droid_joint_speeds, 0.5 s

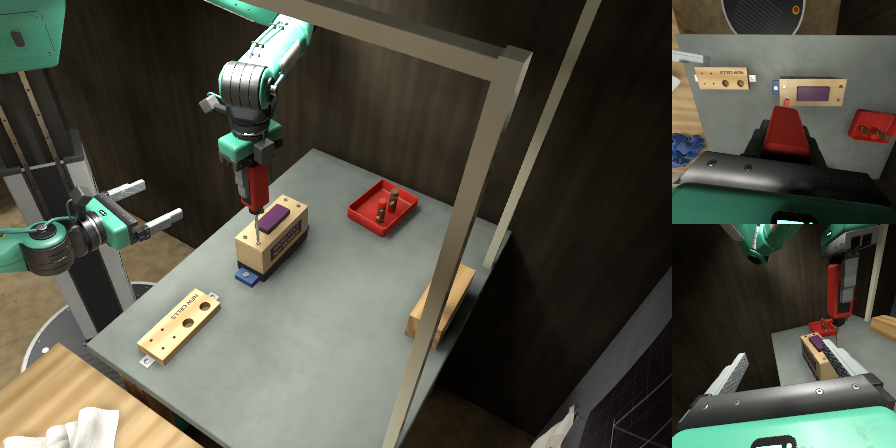R joints 31 15 -83 94 -60 35 -93, 275 214 233, -40 91 -11, 92 40 1, 110. L joints -15 60 -2 133 56 -97 60, 344 389 273, 0 0 -100, -39 92 0, 42. Torso joints 931. Camera 1068 178 903, -63 34 -70, 43 90 6

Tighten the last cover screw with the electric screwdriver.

[0.00, -0.01, 0.00, -0.01, 0.00, 0.00, 0.00, 0.00, 0.00, -0.02, -0.04, -0.06, -0.04, 0.05, -0.04, 0.71, -0.001]
